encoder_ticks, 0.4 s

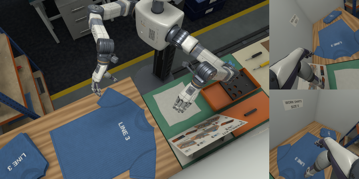R joints 116 -1 -87 60 -94 73 -100, 626 156 1286, -1 43 -90, 99 -10 -5, 96, tips 15 -12 123, 21 106 124, 4 106 125, -13 107 122, -28 104 102. L joints -24 82 68 114 89 -98 17, 390 477 1219, 0 0 -100, -100 0 0, 96, tips 15 12 123, 21 -106 124, 4 -106 125, -13 -107 122, -28 -104 102. Torso joints 719. Base. Camera 820 589 2201, -28 -32 -91, -69 72 -4
3370,2039,1063,2732,980,2878,910,96,15,-12,123,21,106,124,4,106,125,-13,107,122,-28,104,102,1780,2984,2822,3342,3066,932,2238,96,15,12,123,21,-106,124,4,-106,125,-13,-107,122,-28,-104,102,719,0,0,2048

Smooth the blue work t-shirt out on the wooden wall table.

3328,2059,1045,2794,1039,2666,1191,96,15,-12,123,21,106,124,4,106,125,-13,107,122,-28,104,102,1781,2985,2822,3341,3067,931,2238,96,15,12,123,21,-106,124,4,-106,125,-13,-107,122,-28,-104,102,719,0,0,2048
